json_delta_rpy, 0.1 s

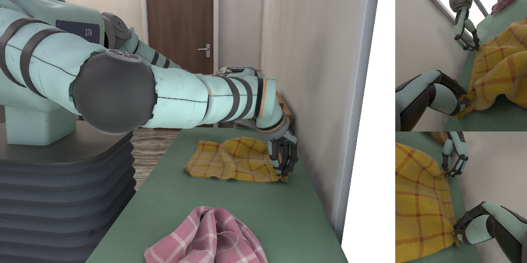R 574 -43 20, 0 0 -100, 72 70 0, 0, tips 13 37 103, 17 48 105, 4 45 104. L 578 132 17, 11 -14 -98, -63 76 -18, 0, tips 13 -36 102, 17 -48 105, 3 -48 104. Base. Camera 489 -668 297, -15 95 -29, 99 15 -1

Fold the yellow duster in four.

{"left": {"position": {"x": 0.6, "y": -0.4, "z": -0.3}}}
